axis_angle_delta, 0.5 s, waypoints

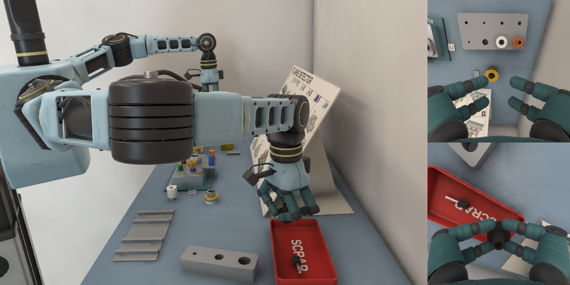R 447 -368 53, 0 1 -100, 0 100 1, 8, tips 19 -12 108, 19 12 108, -19 13 108, -19 -13 108. L 590 262 166, 1 0 -100, 44 90 1, 27, tips 18 22 109, 19 -22 109, -19 -22 109, -19 22 109. Base. Camera 82 -861 423, 39 87 -31, 90 -43 -8

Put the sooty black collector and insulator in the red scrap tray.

right position: 1.2 -2.0 -1.0; rotation: -0.58 0.03 -0.82 1.2; gripper: 0.0; thumb: 0.0 0.9 -0.7; index: 0.0 -1.4 -1.1; middle: 0.0 -1.4 -1.2; ring: 0.0 1.4 -1.1
left position: 0.0 0.0 0.0; rotation: -0.94 0.33 -0.02 0.1; gripper: 2.8; thumb: 0.0 0.0 0.0; index: 0.0 0.1 0.0; middle: 0.0 0.0 0.0; ring: 0.0 0.0 0.0
base: 0.0 0.0 0.0
